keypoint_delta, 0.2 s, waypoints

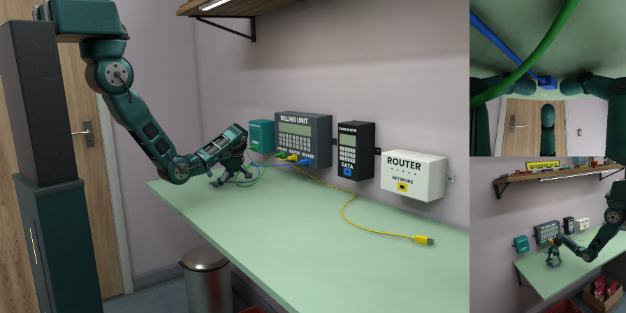R -108 405 1389, -64 73 24, -64 -34 -68, 33, tips 0 -25 137, 21 12 136, -21 12 137. Base. Camera 420, -1 22 98, 100 6 0

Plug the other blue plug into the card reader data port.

R500505500497499497503502503t500500500i500500500m500500500 B500500500
